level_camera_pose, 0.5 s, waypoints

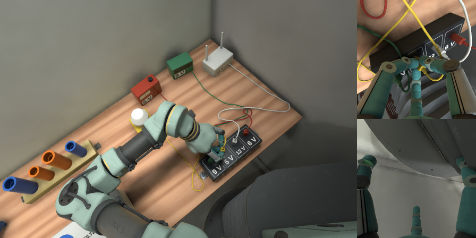R 477 1166 -42, -1 99 12, -40 -11 91, 142, tips 0 -82 147, 71 41 147, -71 41 147. L 52 688 204, 53 84 -9, 58 -28 77, 6, tips 0 14 145, 3 -2 143, -13 -8 145. Camera 1539, -10 90 42, 99 11 0
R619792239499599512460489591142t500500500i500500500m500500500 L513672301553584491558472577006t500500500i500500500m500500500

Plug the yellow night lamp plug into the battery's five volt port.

L513674301553584491558472577000t500491496i494504496m511507494
